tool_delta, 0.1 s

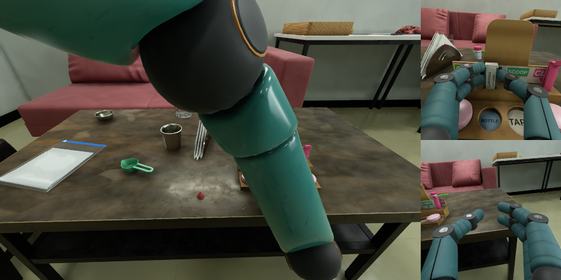R 447 244 178, 8 1 100, 100 3 -8, 21, tips 0 -20 146, 12 18 147, -12 18 146. L 146 277 372, 1 1 100, 100 0 -1, 17, tips 0 18 145, 12 -17 146, -12 -17 146. Base. Head 14 32. Camera 340, 0 52 85, 100 0 0

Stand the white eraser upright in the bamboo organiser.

R500500500500500500499t500500500i500500500m500500500 L496500500500500500485t500492497i500506498m500506498 B500500500
